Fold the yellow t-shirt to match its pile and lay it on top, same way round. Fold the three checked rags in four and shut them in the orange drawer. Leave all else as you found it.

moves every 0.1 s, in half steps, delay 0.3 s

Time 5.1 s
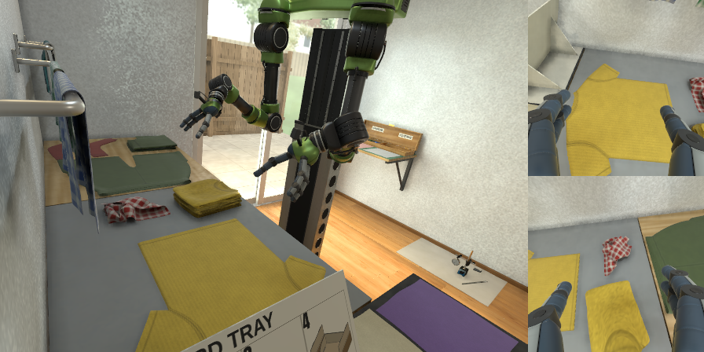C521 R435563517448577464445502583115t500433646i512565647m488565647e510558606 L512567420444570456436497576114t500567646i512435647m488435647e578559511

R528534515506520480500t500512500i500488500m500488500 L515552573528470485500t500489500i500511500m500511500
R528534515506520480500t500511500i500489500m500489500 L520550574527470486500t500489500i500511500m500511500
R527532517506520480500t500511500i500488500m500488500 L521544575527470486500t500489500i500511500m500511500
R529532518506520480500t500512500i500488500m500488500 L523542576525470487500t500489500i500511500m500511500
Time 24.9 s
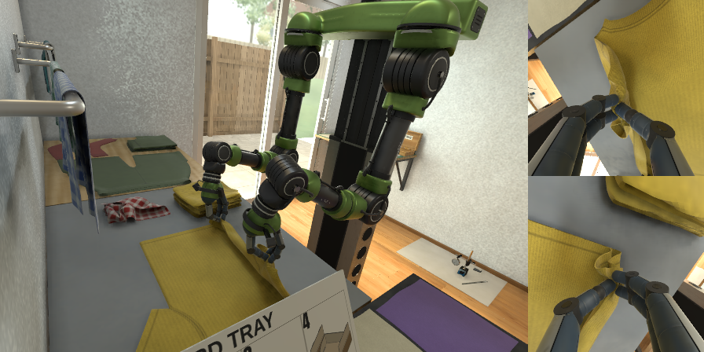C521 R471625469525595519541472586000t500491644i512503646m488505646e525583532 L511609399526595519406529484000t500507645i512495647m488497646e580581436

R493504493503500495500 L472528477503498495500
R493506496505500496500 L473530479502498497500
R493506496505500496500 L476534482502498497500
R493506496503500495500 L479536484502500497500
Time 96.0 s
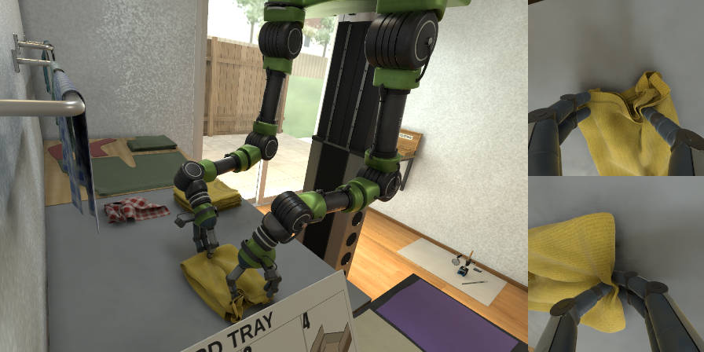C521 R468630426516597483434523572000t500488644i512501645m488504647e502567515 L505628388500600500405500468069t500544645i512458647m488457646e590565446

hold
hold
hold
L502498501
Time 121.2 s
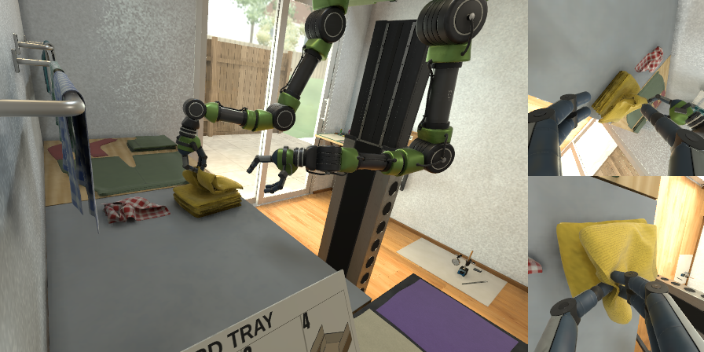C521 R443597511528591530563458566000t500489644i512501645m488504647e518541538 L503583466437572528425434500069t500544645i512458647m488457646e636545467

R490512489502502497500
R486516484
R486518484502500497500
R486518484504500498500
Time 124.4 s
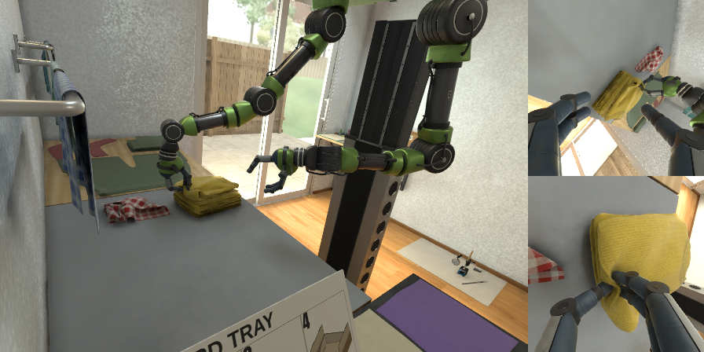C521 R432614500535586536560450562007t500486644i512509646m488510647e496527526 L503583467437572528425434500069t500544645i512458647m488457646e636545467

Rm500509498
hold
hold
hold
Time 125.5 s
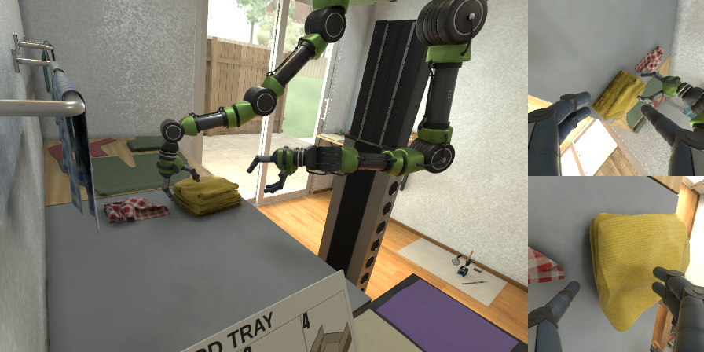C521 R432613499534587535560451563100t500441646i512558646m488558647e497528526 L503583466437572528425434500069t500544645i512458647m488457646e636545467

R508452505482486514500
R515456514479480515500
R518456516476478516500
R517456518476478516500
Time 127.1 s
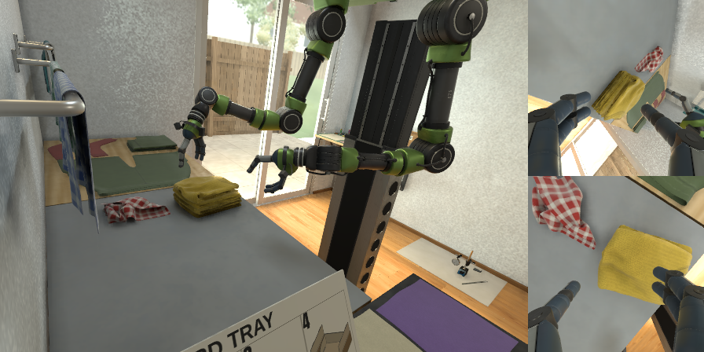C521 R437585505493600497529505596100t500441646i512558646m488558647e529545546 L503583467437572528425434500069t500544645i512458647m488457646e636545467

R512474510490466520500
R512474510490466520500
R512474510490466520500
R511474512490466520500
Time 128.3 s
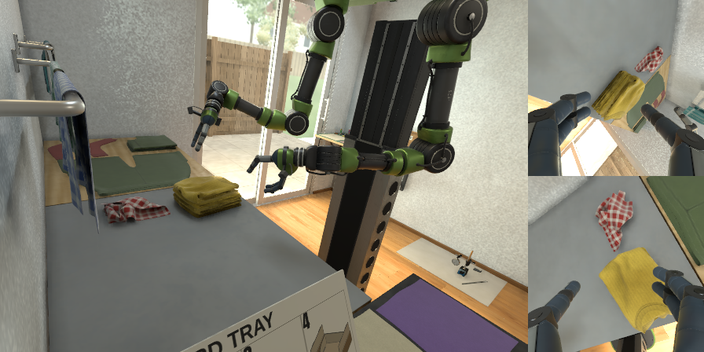C521 R441573509471591470470521593100t500441646i512558646m488558647e536547550 L503583467437572528425434500069t500544645i512458647m488457646e636545467

R492506497507500507500t500505499i500492500m500493500 L496504481485500502500t500495500i500505500m500505500
R483512494513502513500t500511499i500487500m500488500 L489508460470498502500
R476516490518502516500t500511500i500487500m500488500 L486508444457498504500t500495500i500505500m500505500
R472516487519502519500t500512500i500487500m500488500 L484508438454498502500t500499500i500501500m500501500
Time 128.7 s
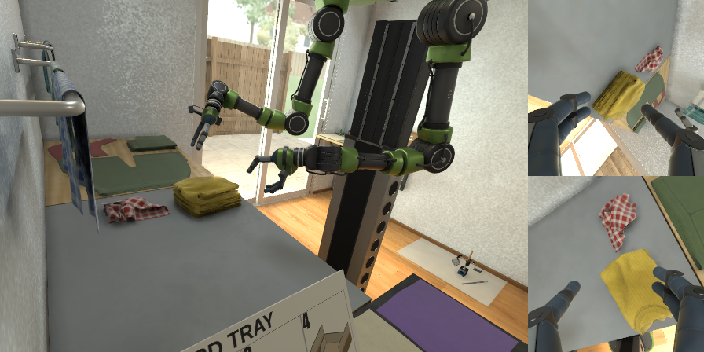C521 R441573509470591470468521593099t500441646i512557646m488557647e536547550 L503583466437573527425434501068t500543645i512458647m488458646e636545467

R471514489519502519500t500513500i500488500m500488500 L486504437452498501500t500493499i500505500m500505500
R471510489518502521500t500511500i500495500m500490500 L486502437452498501500t500498500i500502500m500503500
R473508490519502522500t500505500i500495500m500495500 L486498437452498501500t500493499i500505499m500505499
R474506488519502522500i500499500m500499500 L486496437452498501500t500501500i500501500m500501500
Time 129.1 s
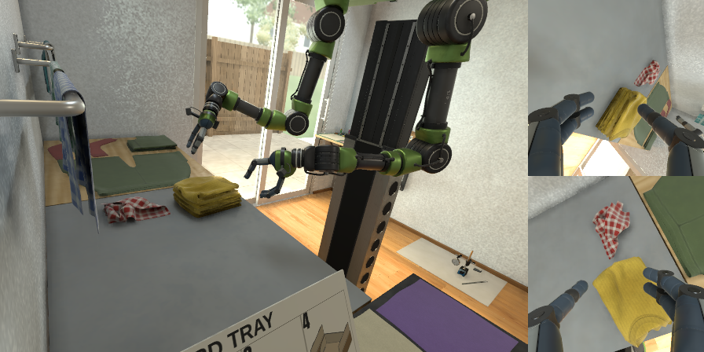C521 R436576508461590480468507594069t500456646i512541646m488542647e535546549 L500585456436576508426435517059t500538645i512462647m488462646e633546466

R474506488519500522500t500506500i500494500m500496500 L488494436452498501500
R472502487518500523500t500502500i500498500m500498500 L488492436453500499500m500499501
R474500486518498523500t500505500i500496500m500496500 L488488436453500499500i500499500
R475498487520498524500t500499500i500500501m500501500 L488484436453500499500
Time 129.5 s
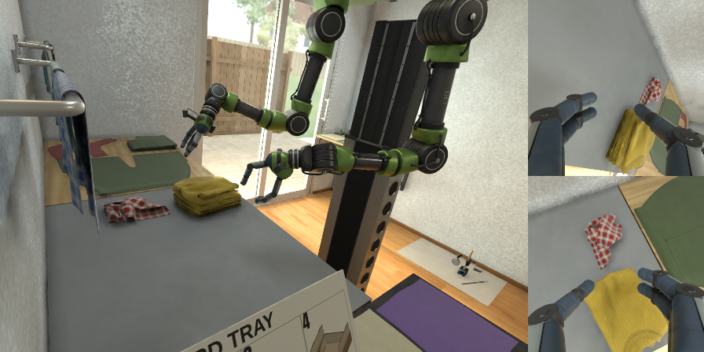C521 R431578506450586490469493595058t500462646i512537646m488537647e535546548 L497585444435575486426442533052t500535645i512465646m488465646e630546466

R476494485520496524500i500500501m500501500 L490482437452498498500
R476492485520496524500i500501500m500501500 L491480440452498498500
R477488483519496526500 L491476440453498496500
R478488482519494526500 L492474441454500497500
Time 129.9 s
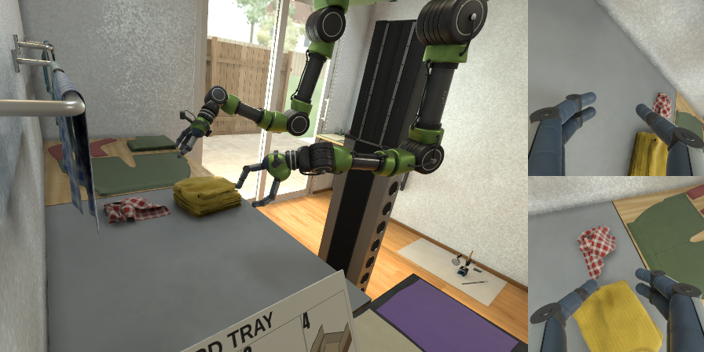C521 R425578504439579499470478593054t500464646i512535647m488535647e535546547 L495582433436569466425454548054t500536645i512465646m488465647e627547466

R478486482519494526500 L491472443454500495500
R479482480519494526500 L493472444454500495500
R482478477518492528500 L492468445454500495500
R483476475518492528500 L494466446454500495500
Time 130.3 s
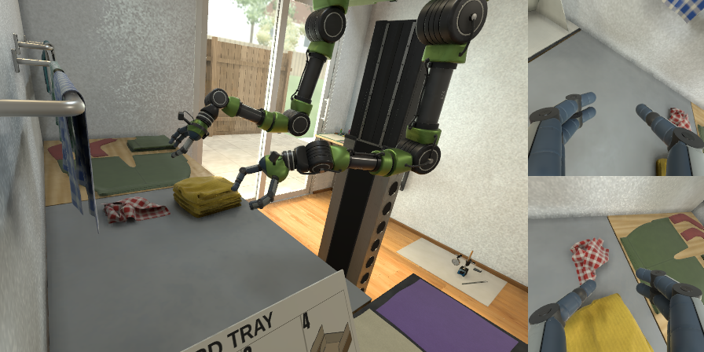C521 R421576501428569505471463588055t500464646i512536647m488535647e535546545 L493578423437558449424470558054t500536645i512464646m488465647e624547465

R484474473518492528500 L494464449454500495500
R485474472520492529500 L493462451452500494500
R487470468520490529500 L495462452452498494500
R490470468520488529500 L494462454453498492500
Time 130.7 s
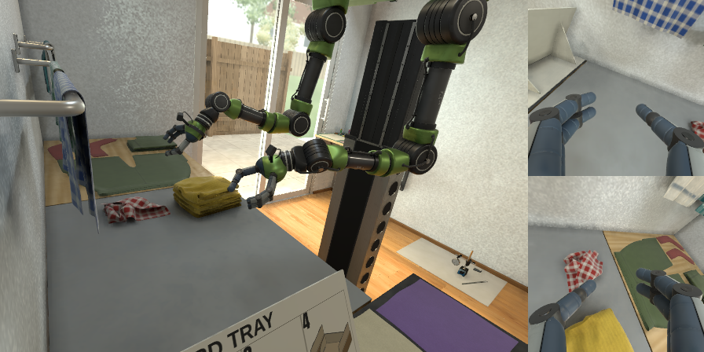C521 R417572497418556509475450583055t500464646i512536647m488535647e535546544 L491573413439545435424489564054t500536645i512464646m488465647e621547465

R491466466517488530500 L494460456455498493500
R495464464517488530500 L495458459456500491500
R496462462519488531500 L496456462454500490500
R498460458519488531500 L496456462454500490500
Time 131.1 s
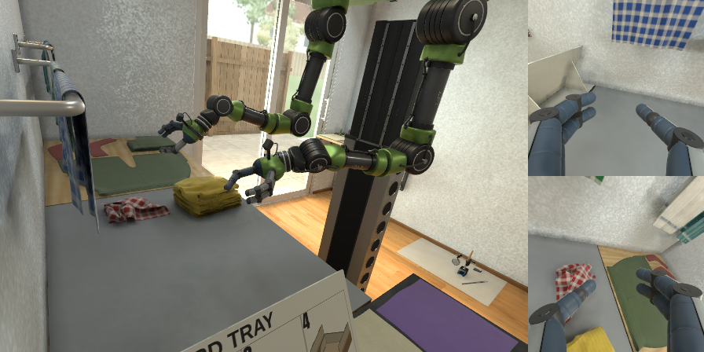C521 R414567492409541509479437575055t500464646i512536647m488535647e535546543 L490566405441528424423510564054t500536645i512464646m488465647e618548464

R502460456519488531500 L495456464454500490500
R504460453517486530500 L494456465455498488500
R508458450517486530500 L494456468455498488500
R510456450519484531500 L495456471455498488500
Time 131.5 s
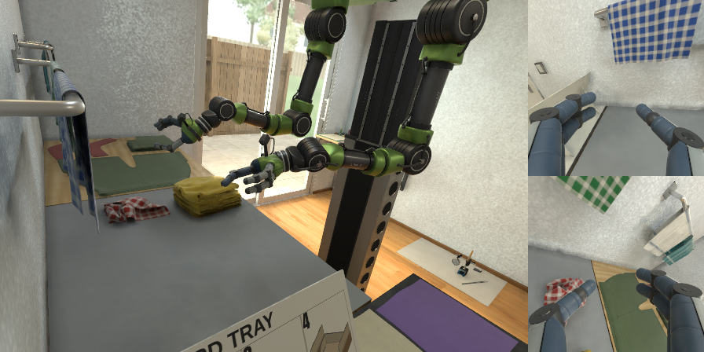C521 R413560485403524506486426566055t500464646i512536647m488535647e536546542 L489558398442510419425530558054t500536645i512464646m488465647e616548463

R514456447518484532500 L495454473455500488500
R517456447518484532500 L494454475455500486500
R521456445518484532500 L493454477455498486500
R523456441518482532500 L492456479456498484500
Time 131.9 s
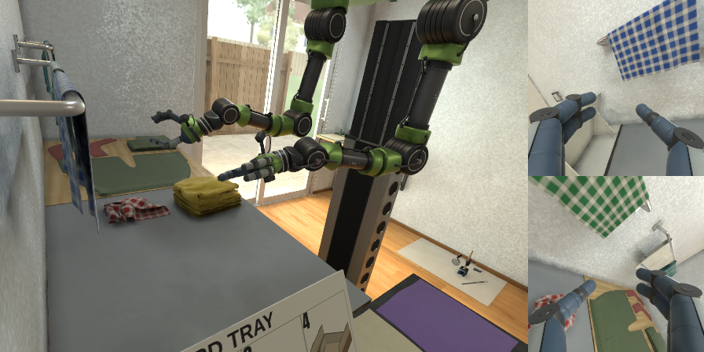C521 R414553476400506499495418557055t500464646i512536647m488535647e536546540 L487551392442493419427549547054t500536645i512464646m488465647e613548462

R527456439518482532500 L493458481457498485500
R532456438516482531500 L492458483457498485500
R535456437516482531500 L492460483456498484500
R540456436516482531500 L493460484456498484500
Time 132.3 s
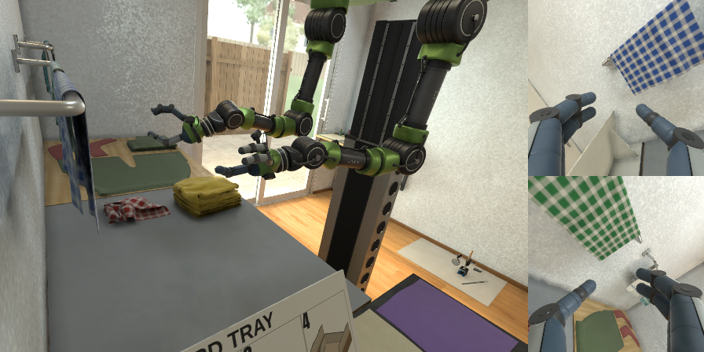C521 R418545466401488489505413548055t500464646i512536647m488535647e536546539 L486543389441477422432566532054t500536645i512464646m488465647e610547460

R544456433516480534500 L492462486457496482500
R549458434516480534500 L491460487457496482500
R553460431516480534500 L490462489457496482500
R554462432516480534500 L490464489458498481500
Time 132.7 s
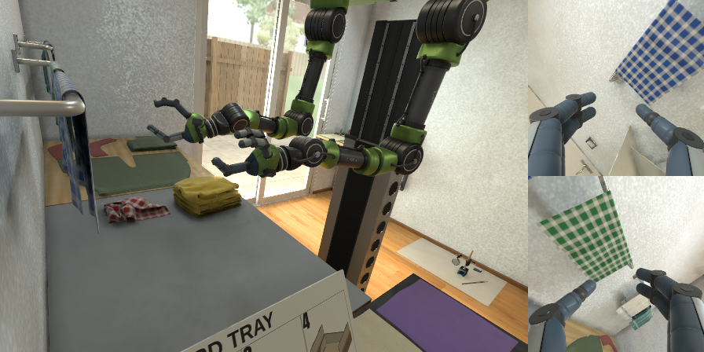C521 R424538454407472477517410541055t500464646i512536647m488535647e537546538 L484536386440463429438578512054t500536645i512464646m488465647e607547459

R560462431515480533500 L489466491458498481500
R564464432515478533500 L489468491458496481500
R569466432515478533500 L491470492458496481500
R568470437516480531500 L490474494462496481500
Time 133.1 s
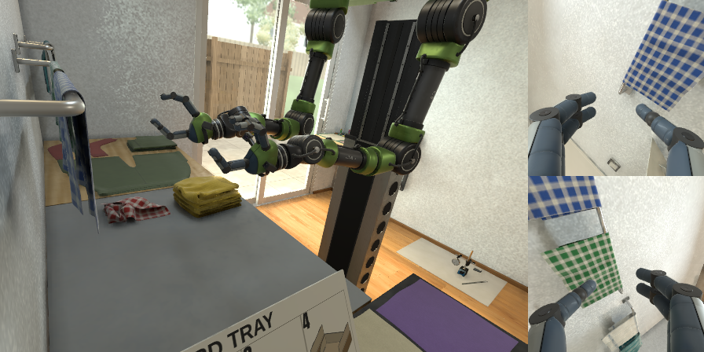C521 R432531442417458464530411535055t500464646i512536647m488535647e538546536 L482530384436454439447585491054t500536645i512464646m488465647e605547457

R551478456511486524500 L493480496474496486500
R529488476 L497488498485498493500
hold
hold
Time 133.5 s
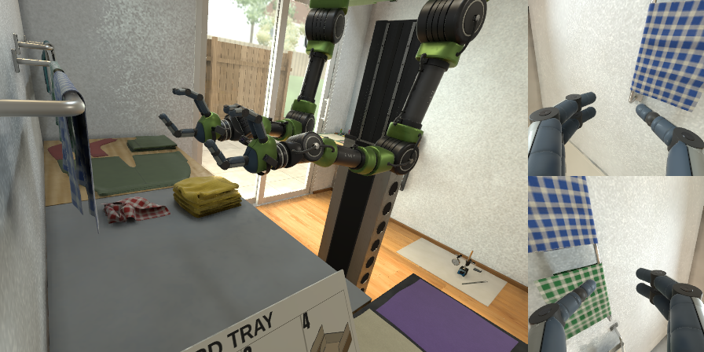C521 R443526431430448451542415531055t500464646i512536647m488535647e539546535 L480526383432448448457585471054t500536645i512464646m488465647e602546456

L502498504
hold
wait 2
R500496504
L502498504
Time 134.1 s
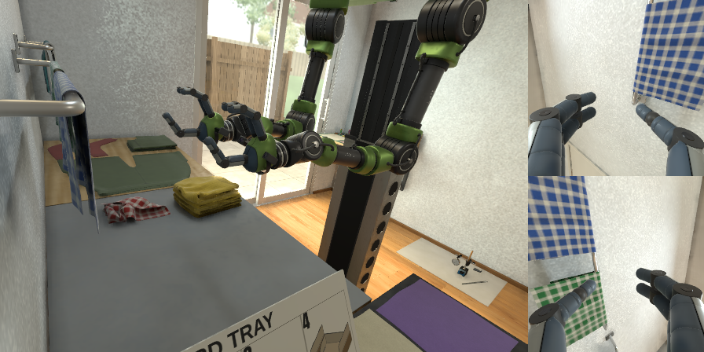C521 R445525430432447450543415531055t500464646i512536647m488535647e539546535 L480525383432448449458585469054t500536645i512464646m488465647e602546456

hold
hold
hold
R503500502
R503506502e498506499 L502504501e498506499
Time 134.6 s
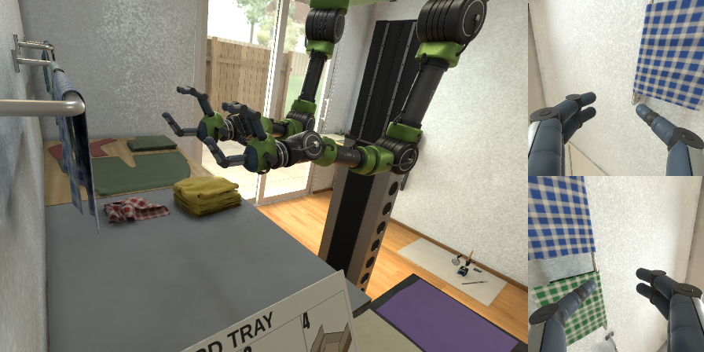C521 R444525430432447450543415531055t500464646i512536647m488535647e539546535 L480525383432448449458585469054t500536645i512464646m488465647e602546456

R503518502e498520499 L502518501e498520499
R502534501e498536499 L502534501e498536499
R502550501e498548499 L502550501e498548499
R502562501e498552499 L502562501e498552499
R502562501e498552499 L502562501e498552499
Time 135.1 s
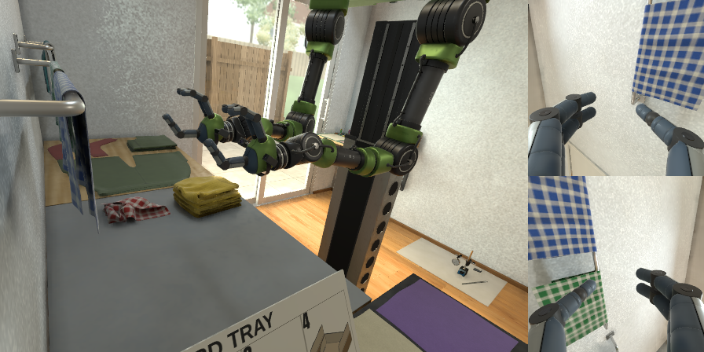C521 R445528430432447450543415531055t500464646i512536647m488535647e539548535 L480528383432448449458585469054t500536645i512464646m488465647e602549456

R502556501e498552499 L502556501e498552499
R502552501e498552499 L503552502e498552499
R503550502e498552499 L502550504e498552499
R502550504e498552499 L501552503e498552499
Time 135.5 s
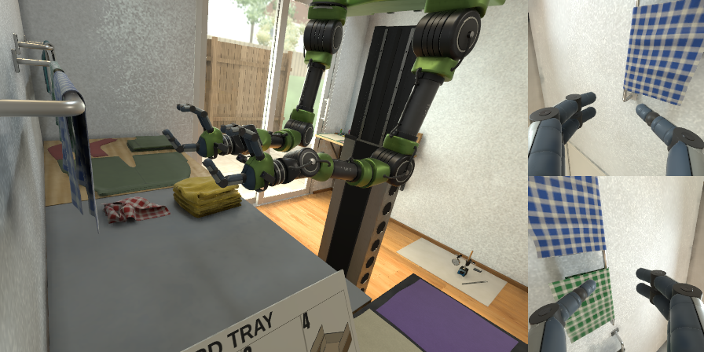C521 R444538430432447450543415531055t500464646i512536647m488535647e539557535 L480538383432447449458585469054t500536645i512464646m488465647e602558456

R501550503e498552499 L501550503e497552498
R501552503e498552499 L502552501e497552498
R502552501e498552499 L502550501e498552499
R502550501e498552499 L502550501e498552499
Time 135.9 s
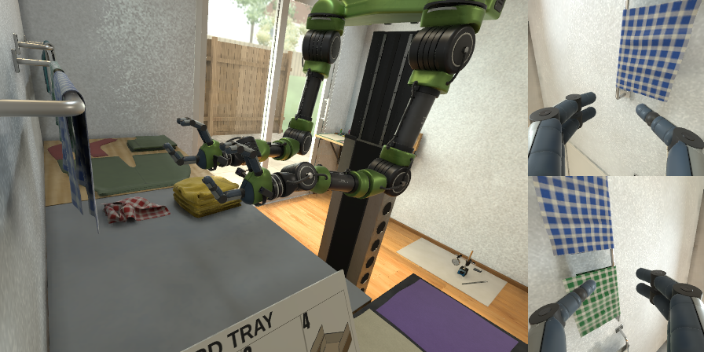C521 R445547430432447450543415531055t500464646i512536647m488535647e539566535 L480547383432448449458585469054t500536645i512464646m488465647e602567456

R502548501e498552499 L502548501e498552499
R502544501e498552499 L502544501e498552499
R502532501e498548499 L502532501e497548498
R502518501 L502518501
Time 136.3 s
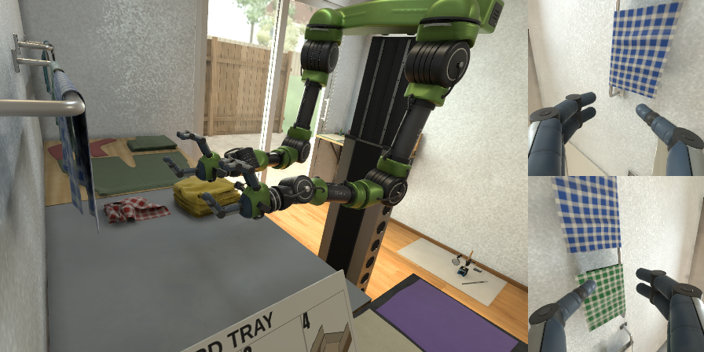C521 R444556430432447450543415531055t500464646i512536647m488535647e539575535 L480556383432448449458585469054t500536645i512464646m488465647e602575456

hold
hold
hold
hold
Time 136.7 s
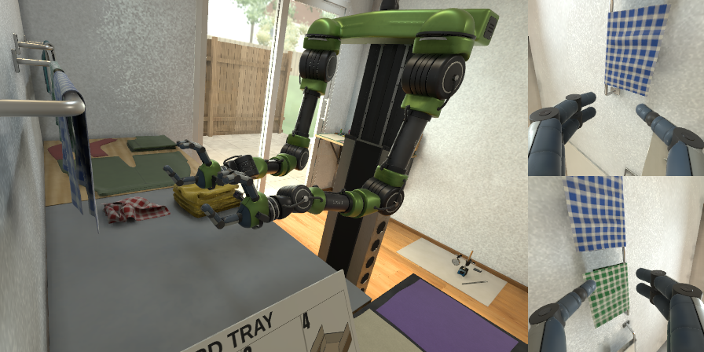C521 R444560430432447450543415531055t500464646i512536647m488535647e539581535 L480560383432448449458585469054t500536645i512464646m488465647e602582456

B503501500
B513504499
B527507499
L496504495 B538510499
B545512498
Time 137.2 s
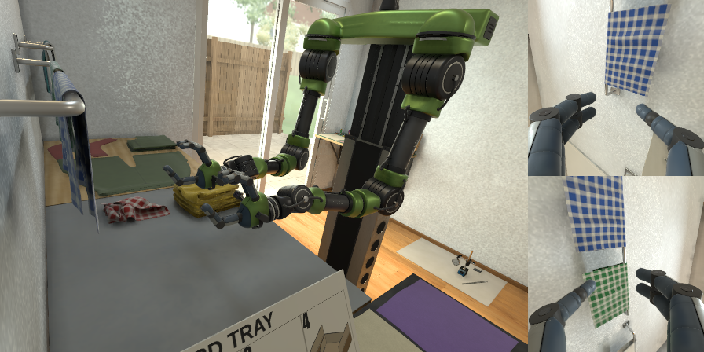C521 R444560429432447450543415531055t500464646i512536647m488535647e537581533 L479560382432447449458585468054t500536645i512464646m488465647e601581454

B546512498
B541511498
B530508499
B517505499
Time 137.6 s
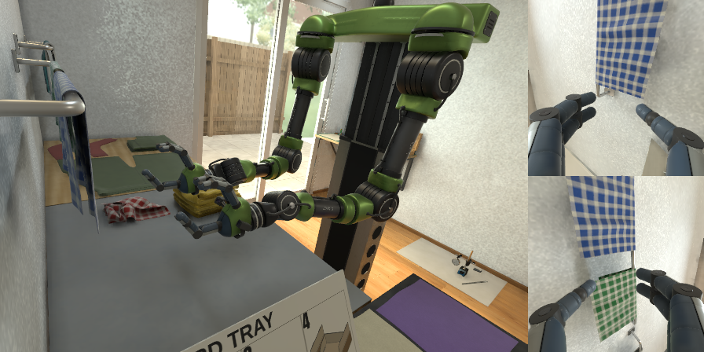C521 R431561414431447450543415531055t500464646i512536647m488535647e526581519 L466561367431448449458585469054t500536645i512464646m488465647e589581440

hold
hold
hold
hold
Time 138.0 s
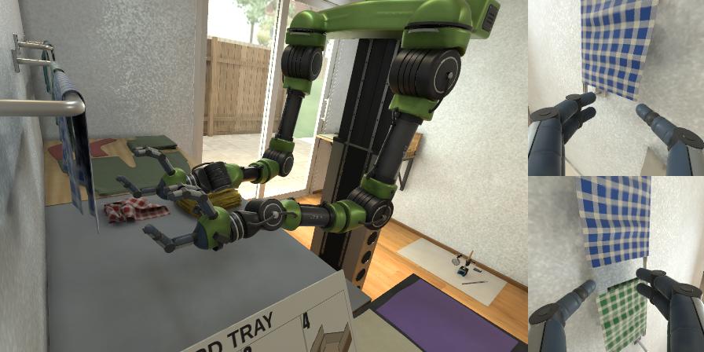C521 R425560408431447450543415531055t500464646i512536647m488535647e521581513 L460561360431448450458585469054t500536645i512464646m488465647e584582433

hold
hold
hold
hold
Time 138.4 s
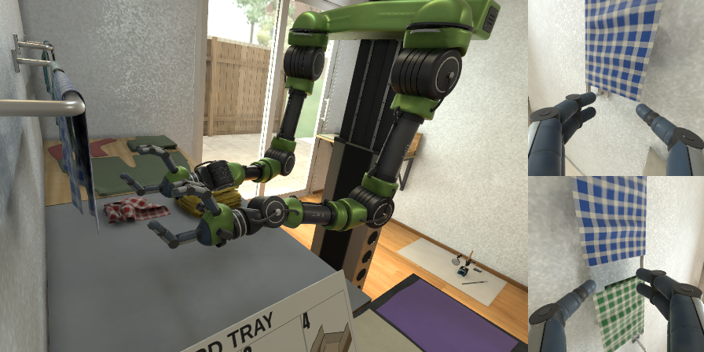C521 R426560409431447450543415531055t500464646i512536647m488535647e521581513 L460560361431448450458585469054t500536645i512464646m488465647e583581433

hold
hold
hold
hold
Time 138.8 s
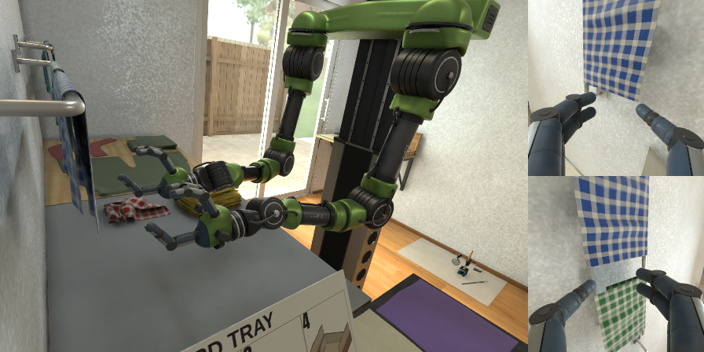C521 R426560409431447450543415531055t500464646i512536647m488535647e521581513 L461560361431447450458585469054t500536645i512464646m488465647e584581433

hold
R494498491 L493496493
R486500482 L483496485
R479500470 L475494475
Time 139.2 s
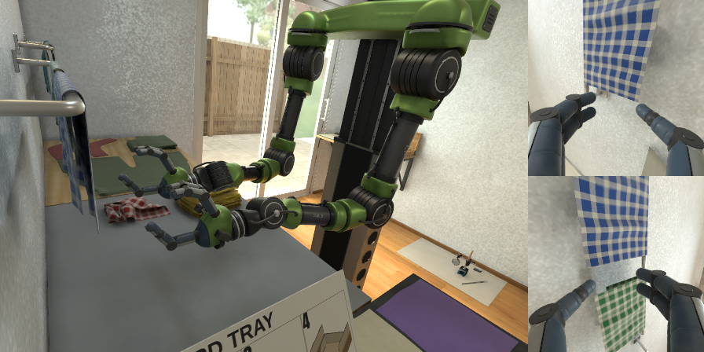C521 R426560408431447450543415531055t500464646i512536647m488535647e521581513 L460560361431448450458585469054t500536645i512464646m488465647e584581433

R475504468 L472498473
R476502466500498500500 L473496471
R477502469 L474496474
R477500469 L474494474
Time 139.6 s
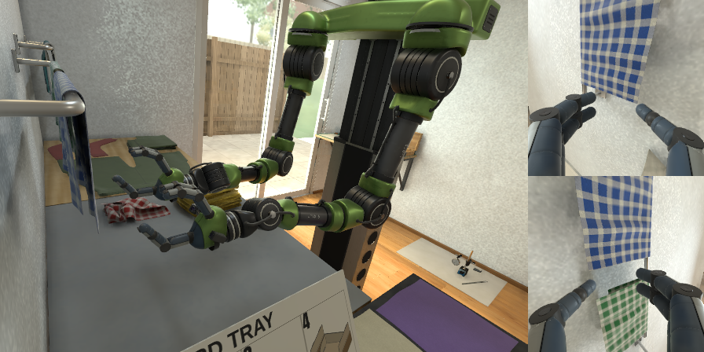C521 R422561404431447450543415531055t500464646i512536647m488535647e518579509 L457560358431447450457585469054t500536645i512464646m488465647e579581431

R476502471 L473492476499500502500
R475500472 L473496476
R473500476 L472496477
R472500477 L473498479
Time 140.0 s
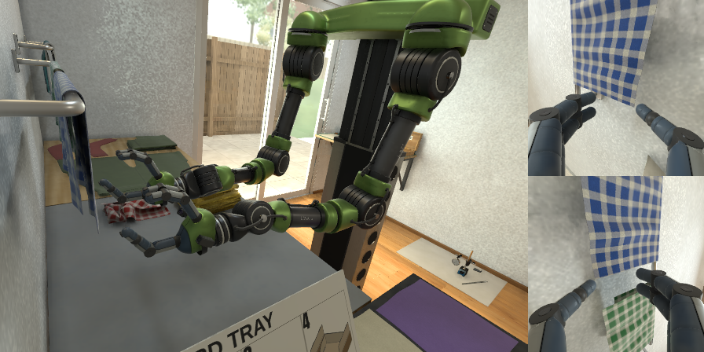C521 R418561399432447450543415531055t500464646i512536647m488535647e514577503 L452559353431447450457585469054t500536645i512464646m488465647e574579427

R471498479 L472496480
R471498479 L472498480
R471496479 L472496480
R470498476 L472498480
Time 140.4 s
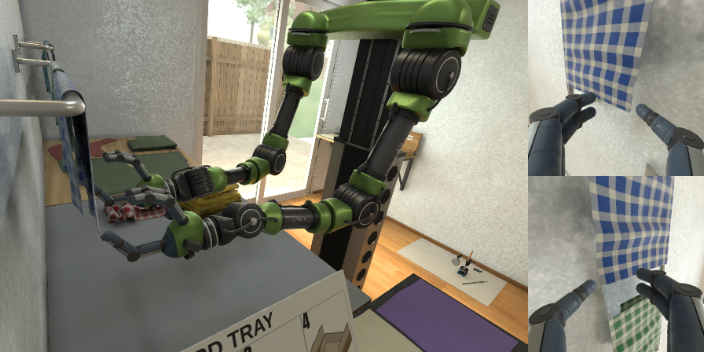C521 R413561394432447450543415531055t500464646i512536647m488535647e510575498 L447559349432447450457585469054t500536645i512464646m488465647e569577424

R472496477 L474496481
R479492484 L480492487
R490488494 L490486494
R498488499
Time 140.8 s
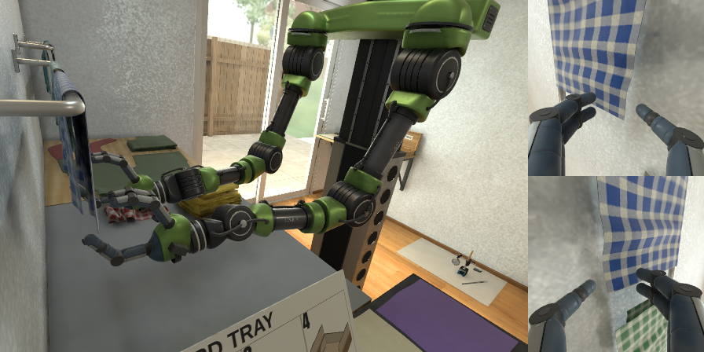C521 R408561390432447450543415531055t500464646i512536647m488535647e505572493 L442559345432447450457585469054t500536645i512464646m488465647e564575421

R501490503
hold
hold
hold
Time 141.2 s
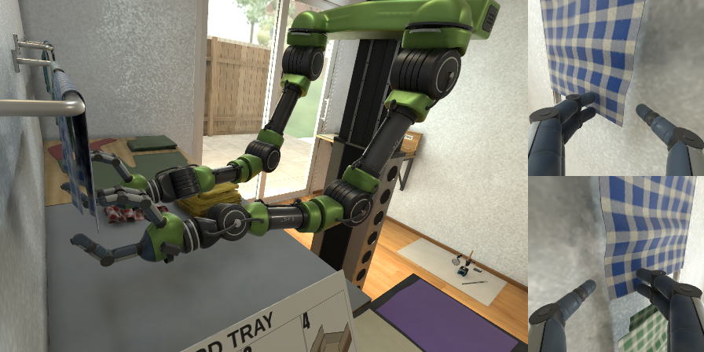C521 R406560389432447450543415531055t500464646i512536647m488535647e504571492 L441557344432447450457585469054t500536645i512464646m488465647e562574420

hold
hold
R503498502t500505500i500495500m500495500 Lt500495500i500505500m500505499
hold
Rt500505500i500495500m500495500 Lm500505500
